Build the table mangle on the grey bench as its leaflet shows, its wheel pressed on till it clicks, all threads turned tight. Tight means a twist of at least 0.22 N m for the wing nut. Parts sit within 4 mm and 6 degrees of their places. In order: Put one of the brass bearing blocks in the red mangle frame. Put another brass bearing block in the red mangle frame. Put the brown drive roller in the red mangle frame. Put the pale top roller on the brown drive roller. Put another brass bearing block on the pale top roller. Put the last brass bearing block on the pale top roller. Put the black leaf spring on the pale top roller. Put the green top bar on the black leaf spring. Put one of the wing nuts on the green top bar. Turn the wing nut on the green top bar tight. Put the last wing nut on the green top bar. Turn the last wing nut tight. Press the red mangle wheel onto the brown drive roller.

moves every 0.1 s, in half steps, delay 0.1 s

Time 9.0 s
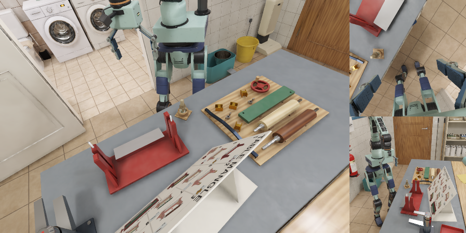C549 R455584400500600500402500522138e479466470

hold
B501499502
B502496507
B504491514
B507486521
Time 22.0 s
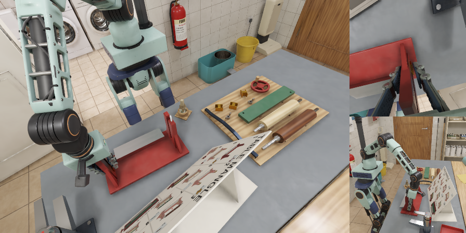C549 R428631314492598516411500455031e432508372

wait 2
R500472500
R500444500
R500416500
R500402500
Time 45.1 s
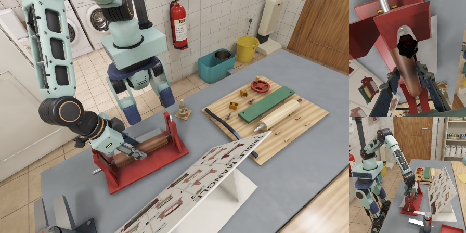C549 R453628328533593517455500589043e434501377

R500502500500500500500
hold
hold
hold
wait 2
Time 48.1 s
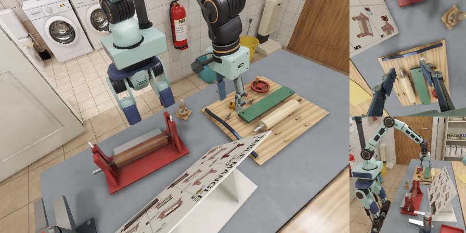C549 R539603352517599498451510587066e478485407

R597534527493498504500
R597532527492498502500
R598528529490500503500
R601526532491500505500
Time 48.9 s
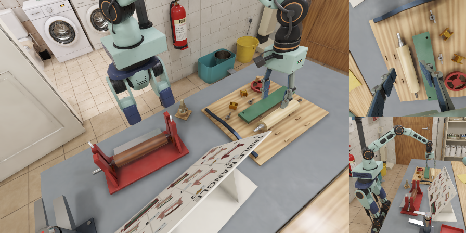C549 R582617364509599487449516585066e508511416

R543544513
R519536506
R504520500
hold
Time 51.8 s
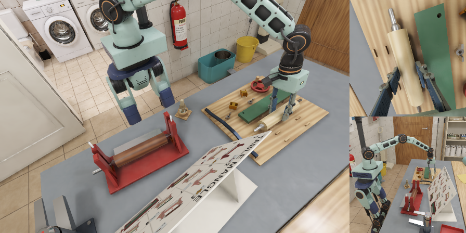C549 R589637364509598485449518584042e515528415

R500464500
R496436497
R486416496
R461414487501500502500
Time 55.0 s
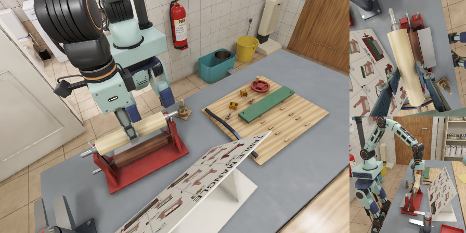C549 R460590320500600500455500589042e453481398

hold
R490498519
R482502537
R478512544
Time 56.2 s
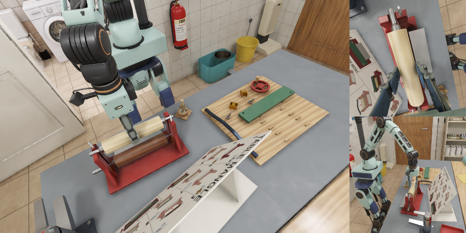C549 R455607329499600501455499589042e452482397

R500548500
R501540502
R501526502
R500512500
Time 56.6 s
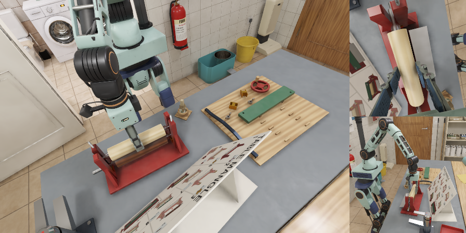C549 R455617329500600501455499589042e453486392

hold
hold
R498502501500500500515
hold
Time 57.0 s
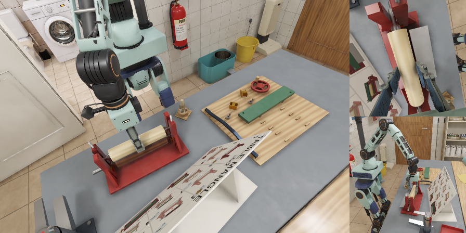C549 R455617329500600500455500589046e453486392

hold
hold
hold
hold
R500476500
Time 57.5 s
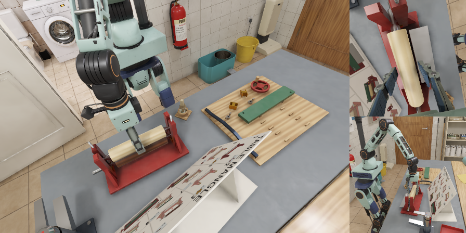C549 R455617329500600500455500589058e453486392

R500448500
R501420502
R504406503500500500489e483462544
R514404508500498500500e485464547
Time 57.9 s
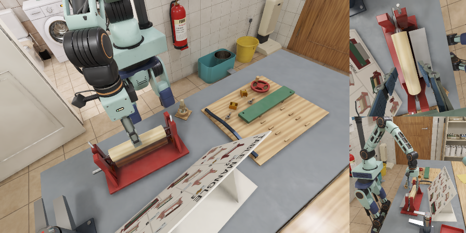C549 R455601329500600500455500589056e451479400

R528414519502492499500e497468549
R554442537502484499500e507474546
R575468550501478502500e512478543
R585482556501476502500
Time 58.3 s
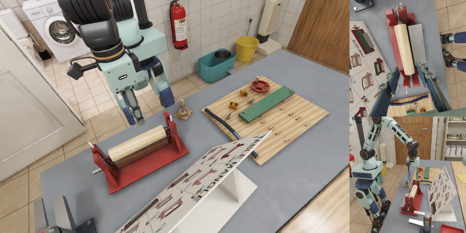C549 R466588336500600500445500584047e451473411

R589486559502476499500
R586490558502476499500
R588496557500474500500
R585506556500474500500
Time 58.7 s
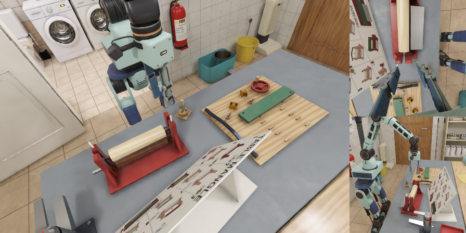C549 R485585349500600499430500572047e455470418

R586516558502476499500
R584526555502478499500
R581534554502478499500
R579540553500478500500
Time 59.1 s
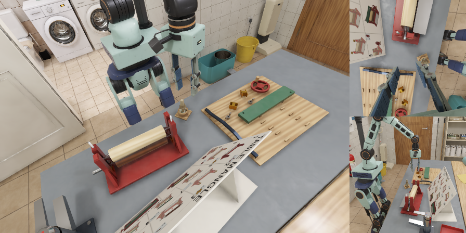C549 R504591361499600500419499558047e461471420

R579544553500478500500
R579544553501478497500
R578542551501478497500
R579540553499478498500
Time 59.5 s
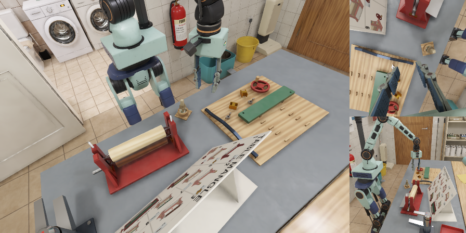C549 R521600373499600500410499544047e470475418

R581540554500476500500
R582536555500476500500
R580534555499478498500
R582532555501478497500
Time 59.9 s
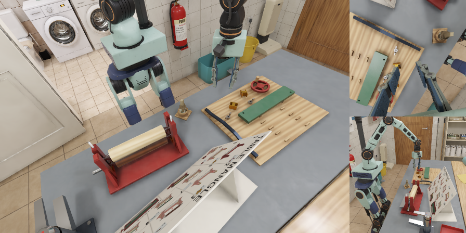C549 R539609385499600500404499527047e482482419

R581530554501476497500
R581530554499476498500
R580530555499476498500
R572538550499478498500
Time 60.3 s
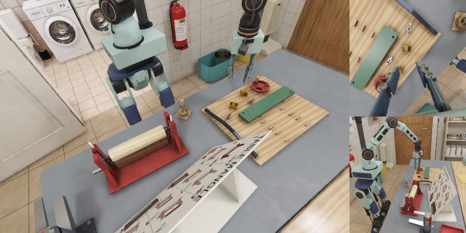C549 R557615397499600500400499509047e494490421

R557546538499484498500
R534544520501492497500
R514536508
R503520501
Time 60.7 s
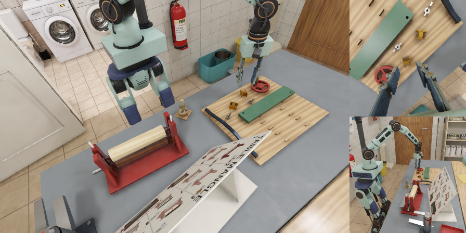C549 R566625402500600500400500501047e501498421

R500506500500500500500
Re496500493
hold
hold
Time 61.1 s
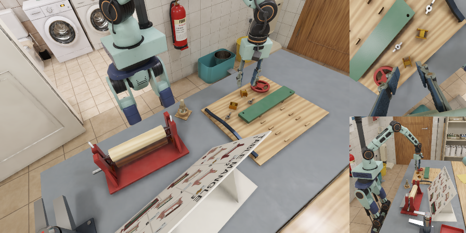C549 R566626402500600500400500501047e501498420

R499516498500500500492
R501532497
R503536496
R501530497
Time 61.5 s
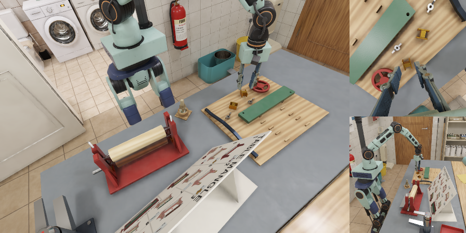C549 R566631402499600500400499501039e504501419

R499528498
R500524500
R500522500
R500520500
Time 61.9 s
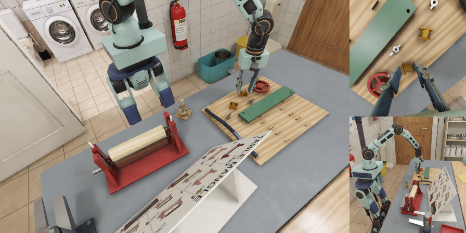C549 R566636402499600500400499501039e506505419

R500512500
hold
hold
R500500500500502500461
hold
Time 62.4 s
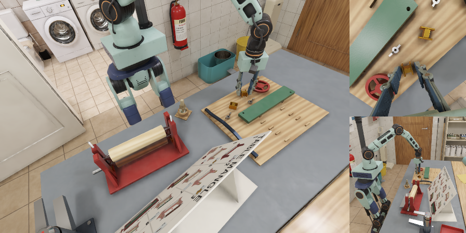C549 R566638402500600500400500501039e506506419

R500500500500500500500
hold
hold
hold
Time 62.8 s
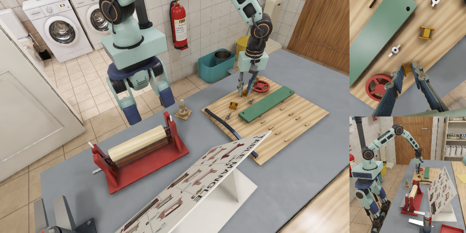C549 R566638402500600500400500501024e506506419

hold
hold
R500484500
R500464500
R496438497
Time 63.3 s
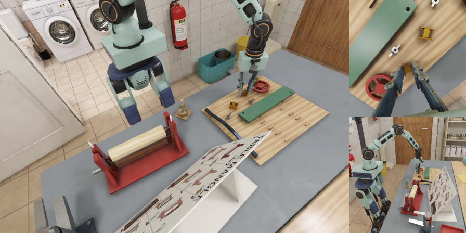C549 R566636402500600500400500501024e505503419

R489422492
R467420477501494502500
R445426462501490502500
R429440450500488500500
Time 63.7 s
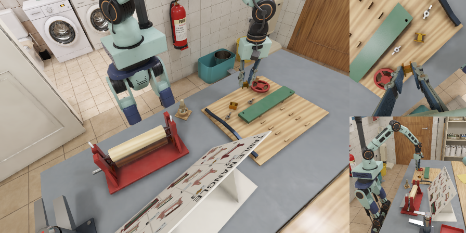C549 R561619398500600500400500498024e495491419

R419456444501486502500
R416462441501486502500
R417462440501486502500
R417460440501486502500
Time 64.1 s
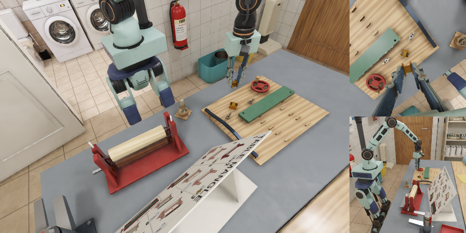C549 R543609386500600500401500488024e480482415

R417460440501486502500
R417458440498486501500
R417456440498488501500
R418456442501488502500
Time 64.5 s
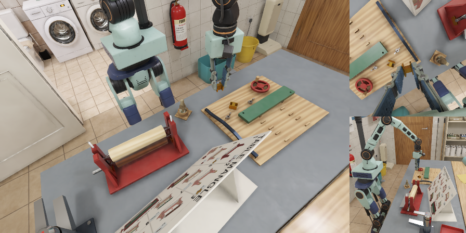C549 R525600373501600500403501478024e467476414

R418460442501486502500
R415464439501486502500
R416466441499486503500e453490493
R414468438498486501500e455492493
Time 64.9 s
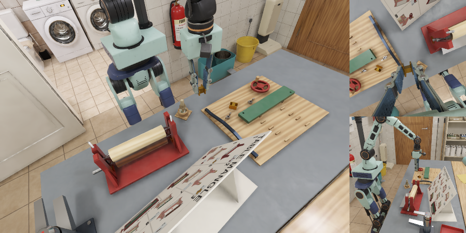C549 R506591360500600501405500468024e456473414

R414472438500486500500
R418478442500486500500
R431488449498486501500
R451506465499492503500
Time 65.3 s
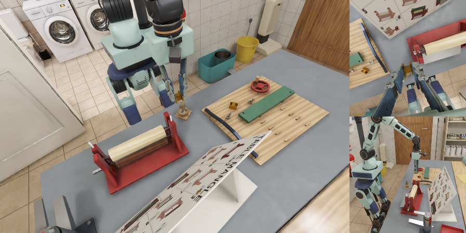C549 R488586346501600500410501457024e449472412

R473518480
R491516491
R497504499500500500500
hold
